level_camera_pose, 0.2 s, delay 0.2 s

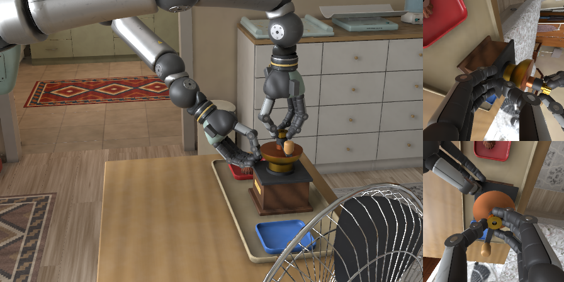R 158 473 1225, 0 100 0, 93 0 38, 20, tips 0 -18 145, 23 7 144, 0 20 148, -23 7 143. L 96 560 1268, 71 61 -35, 54 -80 -27, 0, tips 0 14 144, 23 -3 146, 0 0 143, -23 -2 146. Base. Camera 663, 0 38 93, 100 1 0
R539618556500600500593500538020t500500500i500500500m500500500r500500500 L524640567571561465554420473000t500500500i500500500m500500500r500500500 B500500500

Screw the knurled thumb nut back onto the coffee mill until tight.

R540618556500600500600500496005t500511496m500483494r500502501 L524642567571561465555421473003t500496498m500489504
